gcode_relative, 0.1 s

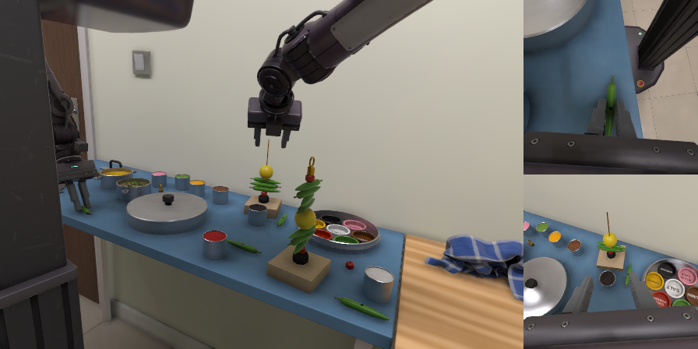R 382 -102 1065, 56 41 -72, 59 -81 0, 51. L 143 344 837, -2 -47 -88, -100 4 0, 13. Base. Camera -233 -510 1188, 79 55 -27, 59 -81 7

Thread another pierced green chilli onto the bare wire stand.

T2 G91 G1 X0.2 Y-0.8 Z6.1 A0.0 B0.0 C0.0 S10.0
